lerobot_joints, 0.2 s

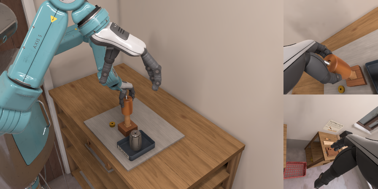R joints 125 15 -54 47 61 -111 25, 532 -196 674, 0 0 -100, 100 0 0, 96, tips 15 -12 123, 21 106 124, 4 106 125. L joints 107 55 -123 122 58 -93 135, 418 341 203, 0 0 -100, -42 -91 0, 49, tips 15 -14 124, 24 -79 126, 6 -79 125. Torso joints 424. Base. Camera 626 -704 1005, -10 81 -58, 99 12 -1
{"right_j1.pos": 125.2, "right_j2.pos": 15.3, "right_j3.pos": -53.6, "right_j4.pos": 46.9, "right_j5.pos": 61.1, "right_j6.pos": -111.4, "right_j7.pos": 24.6, "right_grip.pos": 100, "right_thumb_x.pos": 15.0, "right_thumb_y.pos": -12.0, "right_thumb_z.pos": 123.1, "right_index_x.pos": 21.2, "right_index_y.pos": 105.6, "right_index_z.pos": 124.3, "right_middle_x.pos": 4.0, "right_middle_y.pos": 106.3, "right_middle_z.pos": 125.3, "left_j1.pos": 107.0, "left_j2.pos": 55.4, "left_j3.pos": -123.0, "left_j4.pos": 122.4, "left_j5.pos": 57.9, "left_j6.pos": -93.3, "left_j7.pos": 135.3, "left_grip.pos": 51, "left_thumb_x.pos": 14.9, "left_thumb_y.pos": -14.4, "left_thumb_z.pos": 124.5, "left_index_x.pos": 24.2, "left_index_y.pos": -78.6, "left_index_z.pos": 125.8, "left_middle_x.pos": 6.5, "left_middle_y.pos": -78.5, "left_middle_z.pos": 125.4, "t1.pos": 424.4, "forward.pos": 0.0, "left.pos": 0.0, "turn_left.pos": 0.0}

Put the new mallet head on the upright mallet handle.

{"right_j1.pos": 125.2, "right_j2.pos": 15.3, "right_j3.pos": -53.6, "right_j4.pos": 46.8, "right_j5.pos": 61.1, "right_j6.pos": -111.4, "right_j7.pos": 24.6, "right_grip.pos": 100, "right_thumb_x.pos": 15.0, "right_thumb_y.pos": -12.0, "right_thumb_z.pos": 123.1, "right_index_x.pos": 21.2, "right_index_y.pos": 105.6, "right_index_z.pos": 124.3, "right_middle_x.pos": 4.0, "right_middle_y.pos": 106.3, "right_middle_z.pos": 125.3, "left_j1.pos": 106.9, "left_j2.pos": 55.4, "left_j3.pos": -123.0, "left_j4.pos": 122.4, "left_j5.pos": 58.0, "left_j6.pos": -93.3, "left_j7.pos": 135.2, "left_grip.pos": 52, "left_thumb_x.pos": 15.1, "left_thumb_y.pos": -13.0, "left_thumb_z.pos": 124.5, "left_index_x.pos": 24.2, "left_index_y.pos": -79.6, "left_index_z.pos": 125.8, "left_middle_x.pos": 6.5, "left_middle_y.pos": -79.7, "left_middle_z.pos": 125.6, "t1.pos": 424.4, "forward.pos": 0.0, "left.pos": 0.0, "turn_left.pos": 0.0}
